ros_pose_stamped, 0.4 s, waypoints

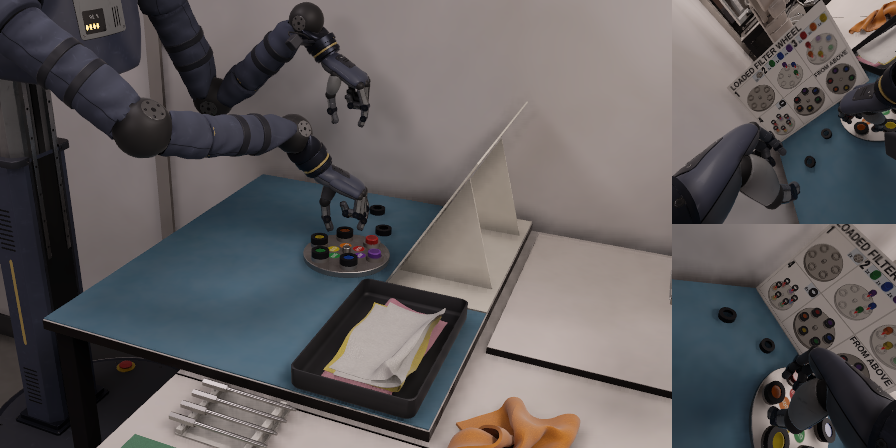R 541 162 45, 0 0 -100, 87 48 0, 29, tips 15 17 124, 15 77 126, 6 43 74, -10 40 66, -21 39 59. L 475 327 209, 0 0 -100, -100 -1 0, 27, tips 15 -18 125, 15 -76 126, 6 -43 74, -10 -40 66, -22 -39 59. Base. Camera 1059 -1116 670, -35 84 -41, 92 40 2
right_pose: {position: {x: 0.5410, y: 0.1620, z: 0.0448}, orientation: {x: -0.508, y: -0.862, z: 0.001, w: 0.001}}
right_gripper: {position: 0.0287}
right_thumb: {thumb_x: 0.0150, thumb_y: 0.0166, thumb_z: 0.1244}
right_index: {index_x: 0.0148, index_y: 0.0773, index_z: 0.1256}
right_middle: {middle_x: 0.0058, middle_y: 0.0434, middle_z: 0.0744}
right_ring: {ring_x: -0.0096, ring_y: 0.0402, ring_z: 0.0657}
right_little: {little_x: -0.0213, little_y: 0.0390, little_z: 0.0592}
left_pose: {position: {x: 0.4750, y: 0.3266, z: 0.2092}, orientation: {x: -0.712, y: 0.702, z: 0.000, w: 0.000}}
left_gripper: {position: 0.0267}
left_thumb: {thumb_x: 0.0149, thumb_y: -0.0179, thumb_z: 0.1245}
left_index: {index_x: 0.0148, index_y: -0.0759, index_z: 0.1256}
left_middle: {middle_x: 0.0059, middle_y: -0.0433, middle_z: 0.0739}
left_ring: {ring_x: -0.0099, ring_y: -0.0404, ring_z: 0.0660}
left_little: {little_x: -0.0215, little_y: -0.0387, little_z: 0.0595}
base: {forward: 0.0000, left: 0.0000, turn_left: 0.000}

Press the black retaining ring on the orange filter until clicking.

right_pose: {position: {x: 0.5414, y: 0.1622, z: 0.0317}, orientation: {x: -0.507, y: -0.862, z: 0.000, w: 0.001}}
right_gripper: {position: 0.0289}
right_thumb: {thumb_x: 0.0149, thumb_y: 0.0164, thumb_z: 0.1249}
right_index: {index_x: 0.0146, index_y: 0.0769, index_z: 0.1256}
right_middle: {middle_x: 0.0058, middle_y: 0.0431, middle_z: 0.0740}
right_ring: {ring_x: -0.0096, ring_y: 0.0403, ring_z: 0.0658}
right_little: {little_x: -0.0212, little_y: 0.0393, little_z: 0.0595}
left_pose: {position: {x: 0.4749, y: 0.3266, z: 0.2093}, orientation: {x: -0.712, y: 0.702, z: 0.000, w: 0.000}}
left_gripper: {position: 0.0266}
left_thumb: {thumb_x: 0.0150, thumb_y: -0.0182, thumb_z: 0.1244}
left_index: {index_x: 0.0147, index_y: -0.0757, index_z: 0.1256}
left_middle: {middle_x: 0.0059, middle_y: -0.0435, middle_z: 0.0742}
left_ring: {ring_x: -0.0100, ring_y: -0.0405, ring_z: 0.0651}
left_little: {little_x: -0.0212, little_y: -0.0385, little_z: 0.0595}
base: {forward: 0.0002, left: 0.0000, turn_left: 0.000}
